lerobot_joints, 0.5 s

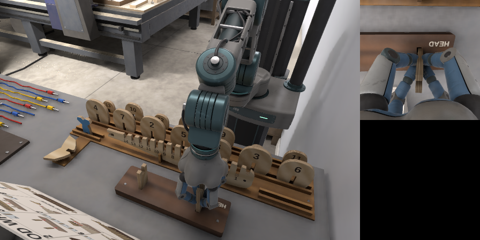R joints 8 -13 25 100 -4 54 -42, 622 29 64, 1 5 -100, 63 78 4, 11, tips 0 -15 156, 16 0 155, 0 14 156, -17 0 155. Torso joints 583. Base. Camera 950 130 578, -69 -35 -63, -47 88 3
{"j1.pos": 8.2, "j2.pos": -13.3, "j3.pos": 24.9, "j4.pos": 100.5, "j5.pos": -4.3, "j6.pos": 53.7, "j7.pos": -42.3, "grip.pos": 7, "thumb_x.pos": 0.0, "thumb_y.pos": -15.2, "thumb_z.pos": 155.6, "index_x.pos": 15.5, "index_y.pos": 0.0, "index_z.pos": 155.4, "middle_x.pos": 0.0, "middle_y.pos": 14.5, "middle_z.pos": 155.7, "ring_x.pos": -16.8, "ring_y.pos": 0.0, "ring_z.pos": 155.4, "t1.pos": 583.2, "forward.pos": 0.0, "left.pos": 0.0, "turn_left.pos": 0.0}

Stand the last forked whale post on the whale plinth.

{"j1.pos": 8.1, "j2.pos": -13.5, "j3.pos": 25.2, "j4.pos": 100.8, "j5.pos": -3.1, "j6.pos": 52.9, "j7.pos": -42.5, "grip.pos": 0, "thumb_x.pos": 1.0, "thumb_y.pos": 10.0, "thumb_z.pos": 139.5, "index_x.pos": -22.5, "index_y.pos": -1.0, "index_z.pos": 124.4, "middle_x.pos": 3.0, "middle_y.pos": -23.5, "middle_z.pos": 125.7, "ring_x.pos": 15.2, "ring_y.pos": -1.0, "ring_z.pos": 133.2, "t1.pos": 583.1, "forward.pos": 0.0, "left.pos": 0.0, "turn_left.pos": 0.0}
